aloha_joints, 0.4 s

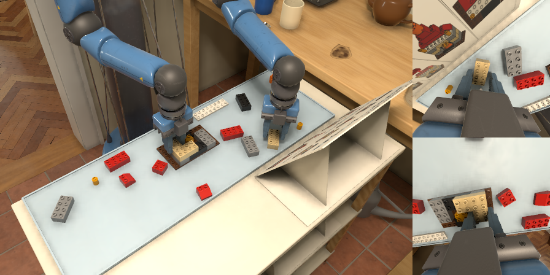R joints -12 -1 97 0 -95 11, 419 -145 54, 0 0 -100, 1 -100 0, 30. L joints -12 22 64 0 -86 -37, 552 117 44, 0 0 -100, -75 -66 0, 40. Torso joints 784. Base. Camera 974 -502 804, -51 44 -74, 63 78 3
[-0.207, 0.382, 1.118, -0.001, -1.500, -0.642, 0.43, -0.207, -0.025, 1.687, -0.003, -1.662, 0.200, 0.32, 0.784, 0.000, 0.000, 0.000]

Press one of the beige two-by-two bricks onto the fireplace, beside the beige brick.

[-0.207, 0.395, 1.054, -0.002, -1.447, -0.642, 0.00, -0.211, -0.032, 1.698, -0.003, -1.665, 0.203, 0.48, 0.784, 0.000, 0.000, 0.000]
